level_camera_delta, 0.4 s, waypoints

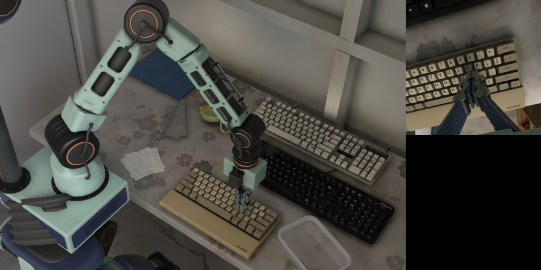R 109 1286 1008, 0 100 0, 80 0 -60, 0. Base. Camera 1332, 0 71 70, 100 0 0

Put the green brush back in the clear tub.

R486473555501512490558 B500500500
